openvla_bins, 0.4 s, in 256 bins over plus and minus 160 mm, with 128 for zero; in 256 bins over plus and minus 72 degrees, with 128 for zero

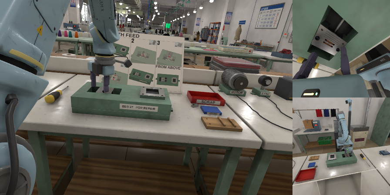R -148 -34 652, -8 93 37, 76 29 -58, 66. Base. Camera 298, 8 -93 -36

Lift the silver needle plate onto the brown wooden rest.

128 118 123 126 147 135 233 128 128 128
